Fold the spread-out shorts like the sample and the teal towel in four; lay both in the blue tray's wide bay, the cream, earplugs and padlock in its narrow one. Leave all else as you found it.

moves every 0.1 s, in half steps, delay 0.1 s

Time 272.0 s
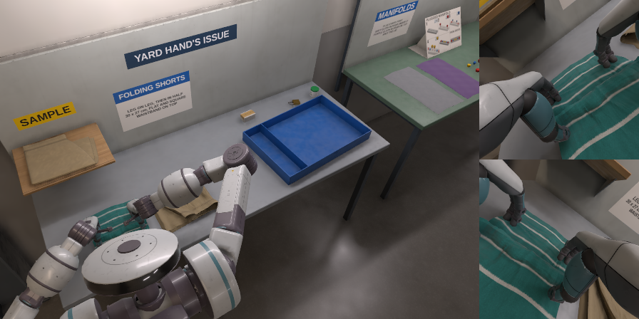C547 R389871498499600500443500582070t521512653i530603654m506602654e508772503 L346871474501600501541500409067t521486653i530398655m505399654e300845353

Rt502527497i500485499m500493500 Lt501480498i500512499m500505499
Rt503537493i500478497m500488499 Lt502471496i500517498m500509499
Rt502530493i500481497m500488498 Lt502472494i500517497m500510498
Rt501515497m500490499 Lt501485497i500511498m500508499
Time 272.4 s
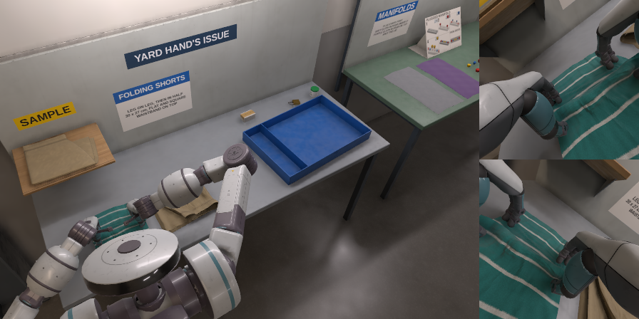C547 R389871498499600500443500582037t523536651i530590654m506596653e508772503 L346871474501600500541500409042t522469652i530408654m506404653e300845353

Rt500502500i500496499m500496500 Lt500497499i500505499m500504500
Rt499488504i500505501m500502501 Lt499510503i500496501m500499501
Rt498476505i500513502m500507502 Lt499521504i500489502m500494502
Rt498473505i500515503m500509503 Lt499523504i500487502m500493502
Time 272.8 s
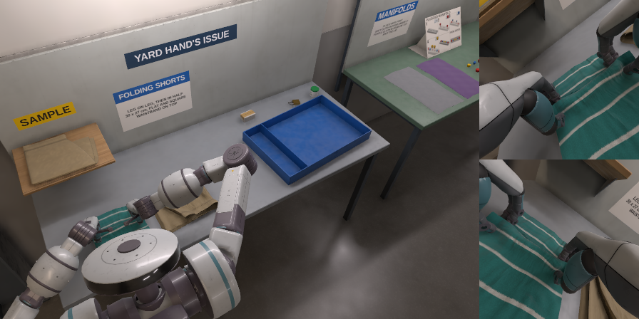C547 R389871498499600500443500582016t523547649i530580652m506587652e508772503 L346872474501600501541500409021t523457649i530418652m506412652e300845353

Rt499479502i500514502m500508502 Lt499519502i500488502m500493502
Rt499484501i500510501m500506501 Lt499514501i500492501m500495501
R500510500t500489500m500505501 Lt500510501i500496501m500496502
Lt500507501
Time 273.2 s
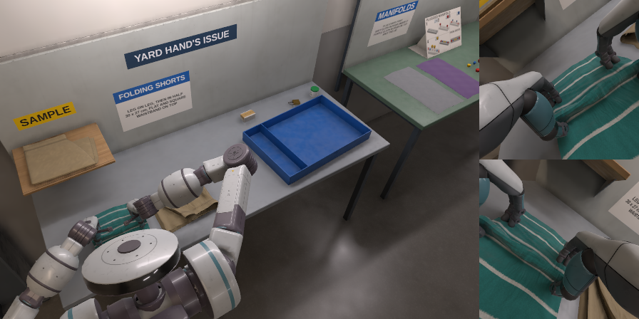C547 R389871498499600500443500582054t521521653i530596655m506595654e508772503 L346871474501600501541500409054t521479653i530404655m506405654e300845353

Rt500500501m500502501 Lt501499501m500499501
Rt501514500i500494500m500498500 Lt501488499i500505499m500501500
Rt502526497i500486498m500493499 Lt502478497i500512498m500505499
Rt503537492i500478496m500489498 Lt502469494i500518497m500508498
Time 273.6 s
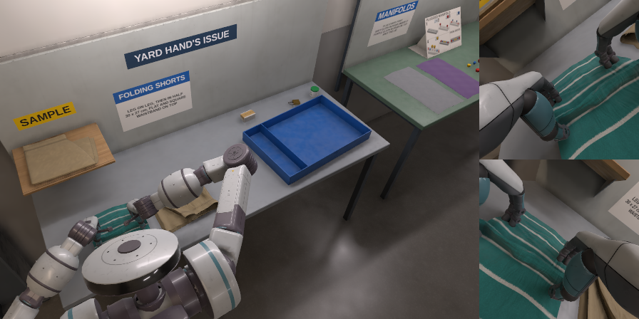C547 R389871498499600500443500582059t521518653i530598655m506596654e508772503 L346871474501600501541500409058t521482654i530403655m506404655e300845353

Rt503530492i500481496m500489498 Lt502473494i500517497m500510498
Rt501514496i500489498m500492499 Lt501486497i500510498m500507499
Rt499498502i500498501m500496501 L499508499t500500501i500503500m500505501
R501506499t498490505i500504502m500499502 Lt499507503i500498501
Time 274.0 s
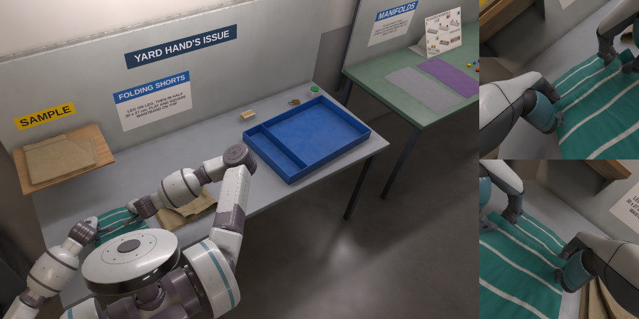C547 R389872498499600500443500582006t524554646i530576651m506583652e508772503 L346872474501600501541500409011t523451648i530422652m506415652e300845353

R501508499t498489504 L499508499t499509503i500497502
Rt499493503i500504502m500500502 Lt499507503
R500510500t500495502 Lt499506502i500498501m500500501
Rt500495502i500503501 Lt499505502i500498501m500500501
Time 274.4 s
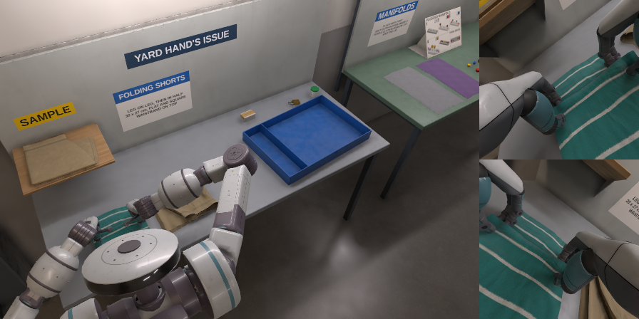C547 R389871498499600500443499582016t522544651i530579653m506581653e508772503 L346872474501600501541501409017t522457651i530420653m506417653e300845353

Rt500495501i500504501m500501501 Lt499506502i500497501
Rt500490502i500507501m500505501 Lt499510502i500495501m500496501
Rt499485502i500510501m500509501 Lt499515502i500491501m500493501
R501510499t499484502i500510501m499510501 Lt499516502i500491501m500492501
Rt499484501i500508501m499508501 Lt500515502i500492501m500493501
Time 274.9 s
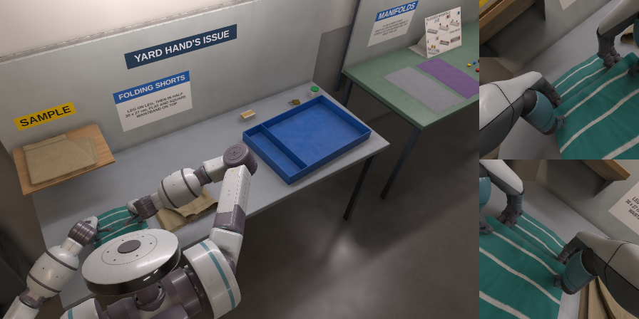C547 R389871498499600500443499582025t522539652i530584654m506584654e508772503 L346871474501600501541500409025t522462652i530416654m506415654e300845353

Rt500486501i500506501m499506501 L499510501t500513501i500493501m500494501
Rt500488501 Lt500511500i500495500
R500510500 Li500496500m500497501
Ri501503500 L499510499
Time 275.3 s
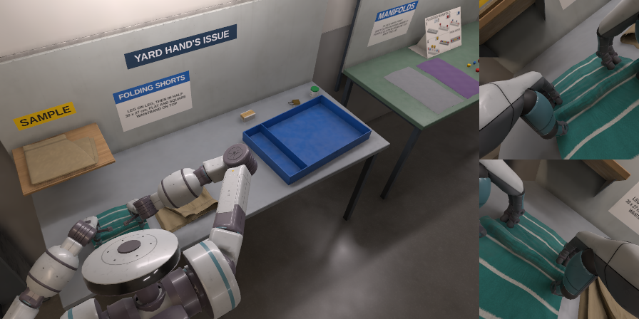C547 R389871498499600500443500582047t521524653i529591655m506592654e508772503 L346871474501600501541500409047t521476653i530409655m506409654e300845353

Lt500501500i500499500
Rt501499500i501501500m500502500 Lt501491500i500505500m500501500
R501510501t501507500i500496500m500499500 Lt501483498i500510498m500504499
Rt501514498i500491499m500496499 L499510501t502474495i500515497m500508498
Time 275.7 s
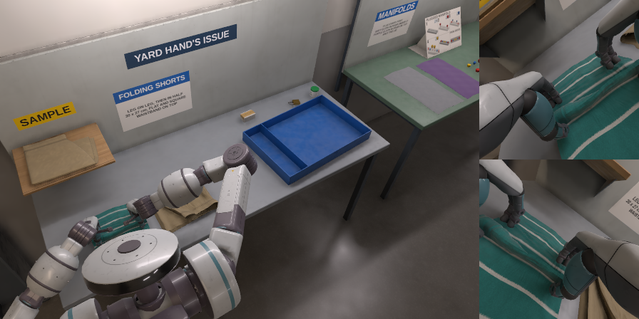C547 R389871498499600500443500582051t521521653i530592655m506592654e508772503 L346871474501600501541501409050t521479653i530408655m506408654e300845353

Rt502521497i500487498m500494499
Rt502525494i500485496m500492498 L499508501t501492499m500505500
Rt501514497i500491498m500494499 L500508500t499503502i500500501
Rt500502500i500497500 Lt499507503i500498502m500500502
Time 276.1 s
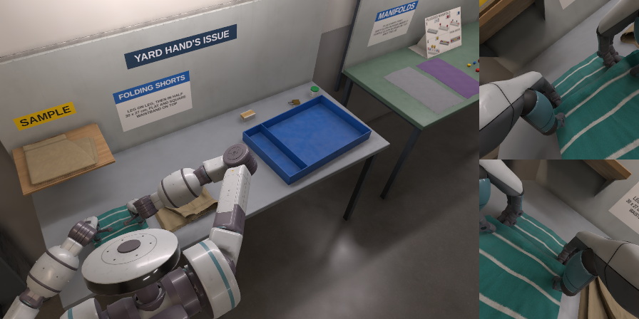C547 R389871498499600499443500582022t523540651i530580653m506587653e508772503 L346872474501600501541500409015t523455649i530422652m506417652e300845353

R501506499t499494503i500502502m500499502 Lt499507503i500497502m500500502
R501508499t499492503 L499510499i500498501
Lm500501501
Rm500499501
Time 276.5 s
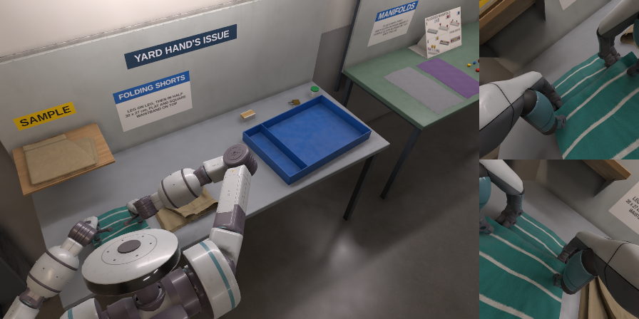C547 R389871498499600500443500582018t522542651i530577653m506582653e508772503 L346871474501600501541501409020t522460652i530420654m506418654e300845353

R500512500t499496501i500501501 Lt499504501
Rt499495501i500502501m500500501 L499510499t499505501i500499501
R501510499t499492501i500505501m500503501 Lt499507501i500497501m500497501
R501510499t499489502i500509501m500506501 Lt499510501i500494501m500494501
Rt500489502i500510501m500506501 Lt499510501i500493501m500494501
Rt500490502i500508501m500506501 Lt500510501i500492500m500494500
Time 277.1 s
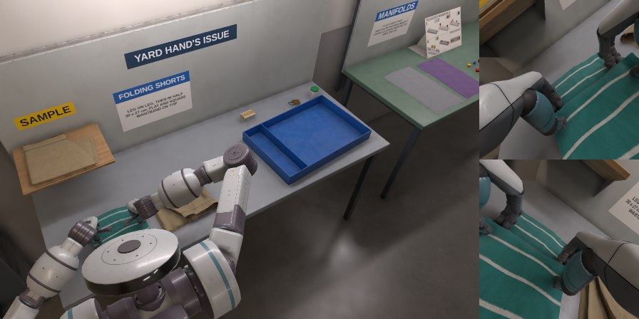C547 R389871498499600500443500582025t521536652i530581654m506583654e508772503 L346871474501600501541500409025t522464652i530419654m506417654e300845353

Rt500490501i500506500m500505501 Lt500507501m500495501
R500510500t500491501i500505500 Lt500506501i500494500m499495501
Rt500491500 Lt500506501
Rt500497500 L500510500t500502501i500502501m500500501
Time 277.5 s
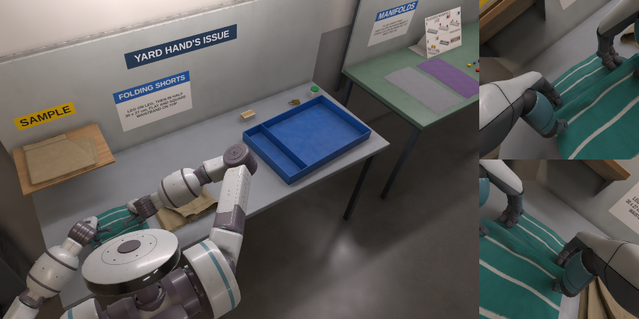C547 R389871498499600499443500582038t521530653i530589654m506588654e508772503 L346871474501600501541500409038t521470653i530411654m506412654e300845353

Rt501507499i500496500m500499500 Lt500495499i500503500m500501500
Rt501518497i500490498m500495499 Lt501487497i500508498m500504499
Rt503529493i500483496m500492497 Lt502480495i500511497m500506498
Rt503530491i500482495m500490497 Lt502479494i500512497m500507498
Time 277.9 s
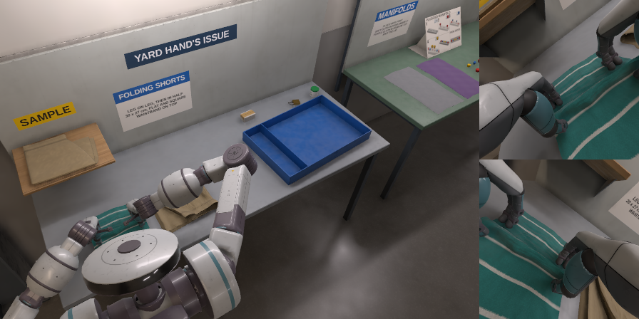C547 R389871498499600500443500582033t522533652i530586654m506587654e508772503 L346871474501600501541500409033t522467652i530414654m506413654e300845353

Rt502518494i500489497m500493499 Lt501486496
R501506499t500503500i500497500m500497501 Lt500496500i500503500m500502501
Rt499496502i500500501m500500501 L499506499t499504502i500499501
R501508499t499493504i500502502m500501502 L499508499t499508504i500497502
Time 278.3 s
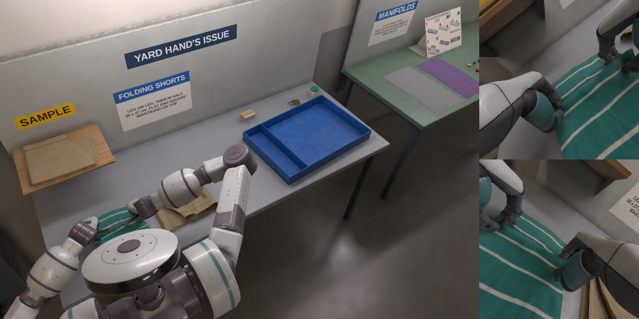C547 R389872498499600500443500582002t524554647i530574651m506578652e508772503 L346872474501600501541500409005t523448648i530424652m506420652e300845353

Rt499492504i500503502 Lt499508503
R500510500t499493503 Lt499507503i500496502m500499502
L499512501m500500501
Rt499495501i500503501 L499512501t499506502m500500501
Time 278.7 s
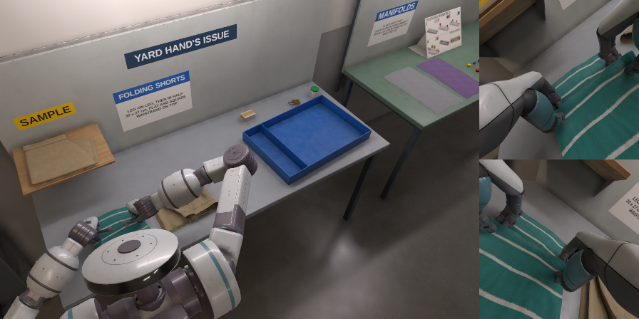C547 R389871498499600500443499582008t523548651i530575653m506578653e508772503 L346871474501600501541501409012t522454651i530422653m506420653e300845352

R501510501t499491502i500505501m500503501 Lt499508502i500497501m500498501
Rt499487503i500507502m500505502 L497512500t499511502i500496501m500497501
Rt499486502i500507501m500506501 L499510499t499512502i500496501m500496501
Rt499487502i500506501m500505501 Lt499512502i500496501m500496501
Rt499488501i500505501m499504501 Lt499512502i500496501m500496501
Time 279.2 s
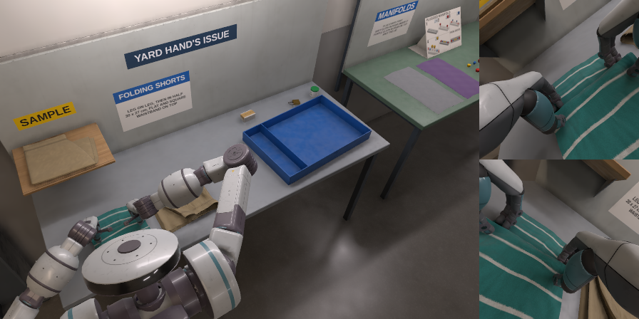C547 R389871498499600500443500582019t522541652i530580654m506581654e508772503 L346871474501600501541500409019t522459652i530420654m506419654e300845353

R501510499t499489501i500504501 Lt499511502i500496501
Rt500489502i500504501m499503502 L499510501t499511502i500495501m500497501
Rt500497501i500502501m500502501 Lt500506501i500497500m500499501
Rt501507499i500496499m500499500
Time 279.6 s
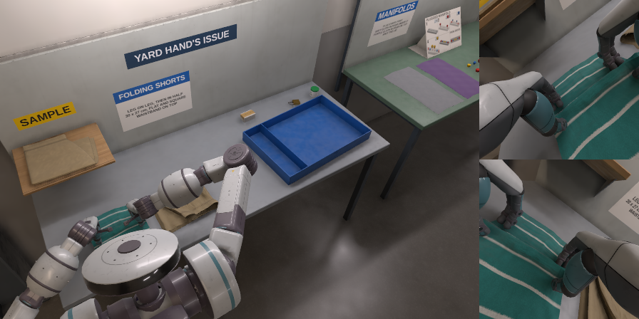C547 R389871498499600500443500582032t521531653i530583655m506584654e508772503 L346871474501600501541500409031t521468653i530417655m506416654e300845353

R501510501t502517497i500490498m500496499 Lt500502501m500501501
Rt502524494i500486496m500493498 Lt501496500i500502500m500501500
Rt502518495 Lt501490498i500506499m500502499
Rt500507498i500495499 L499510499t502484496i500510498m500504498
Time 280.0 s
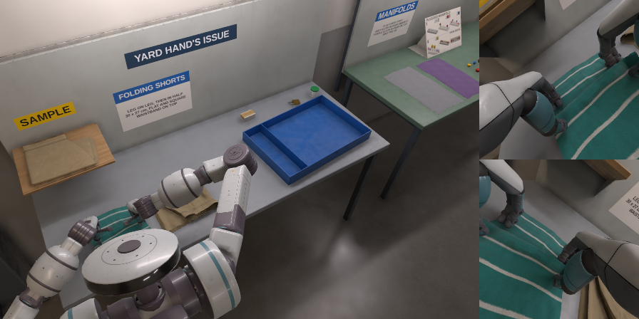C547 R389871498499600499443500582012t522545651i530575653m506580653e508772503 L346871474501600500541500409032t521469654i530416655m506417655e300845353

R500506500t499497502i500501501m500500501 Lt501488497i500507498m500503499
R500508500t499493503i500503502m500501502 Lt500495499i500502499m500501500
Lt499502501i500499501
R501510499t500495502 L500508500t500504501i500497501
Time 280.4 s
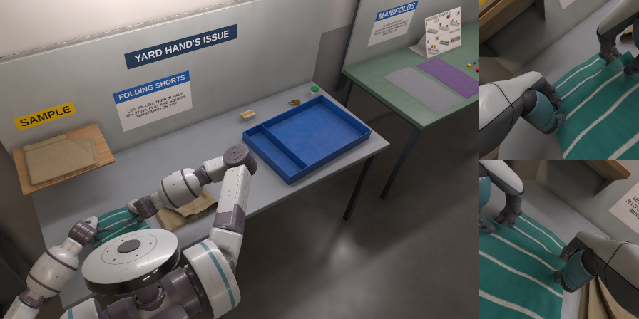C547 R389871498499600500443500582006t522548650i530572652m506576653e508772503 L346872474501600500541500409013t522456651i530424653m506421653e300845353

Rm500501501 L499510501t500504501m500499501
R500510500t500496501i500503501 Li500498501
Lt500504501
Rt499495501 Li500498501
Ri500503501
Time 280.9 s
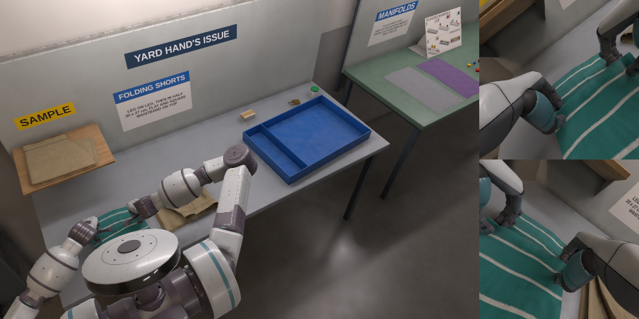C547 R389871498499600500443500582010t522544651i529573653m506576653e508772503 L346871474501600501541500409016t522459652i530423654m506421653e300845353

Rt500494501i500504501m500502501 L499510499t500504501m500499501
Rt500493501i500506501m500504501 Lt500505501i500497501
Rt500492501i500506501 Li500497501
R501508499t500493501i501506501m500504501 Li500497501m500499501
Rt500493502i501506502m500503501 Lt499504502i500497501
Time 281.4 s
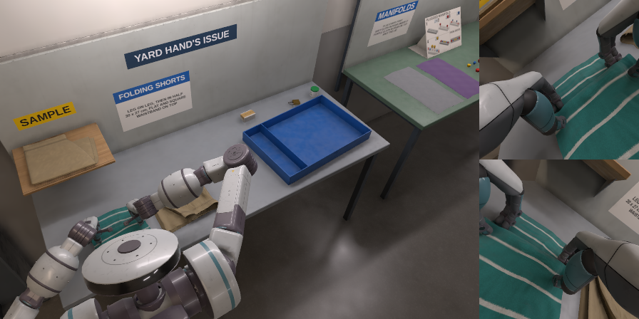C547 R389871498499600500443500582018t522539652i529577653m506578654e508772503 L346871474501600501541501409020t522462652i530422654m506421654e300845353

R501510501t500498501i500503501m500501501 Lt500503501i500499500
Rt500506499i500497499m500498499 Lt500496499i500503499m500501500
Rt501514497i500492498m500495499 L499510501t501490497i500508498m500504499
Rt501516496i500491498 Lt501488497i500509498
R499508501t502519494i500489497m500494498 Lt501485496i500510497m500505499
